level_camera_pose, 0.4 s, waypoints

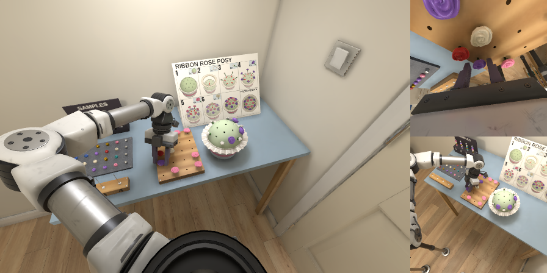R -170 549 392, -10 88 -46, 98 0 -22, 36. Base. Camera 1376, 0 72 69, 100 0 0
R458637348490588454598500478036 B500500500

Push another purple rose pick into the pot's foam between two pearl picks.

R458637348490588454598500478030
